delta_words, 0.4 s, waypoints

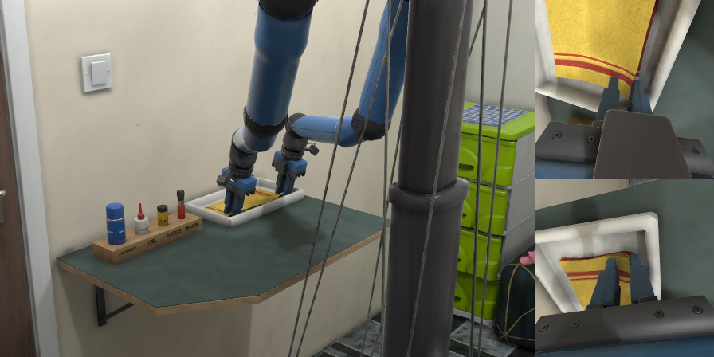R 50 719 2044, -19 97 16, 73 25 -64, 18. L -97 719 1877, -18 97 17, 73 25 -64, 18. Base. Camera 1547, 0 31 95, 100 0 0

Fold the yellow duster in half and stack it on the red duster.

R right 8 up 41 near 8 tipright 1 open 40 L right 9 up 41 near 8 open 40 B500500500
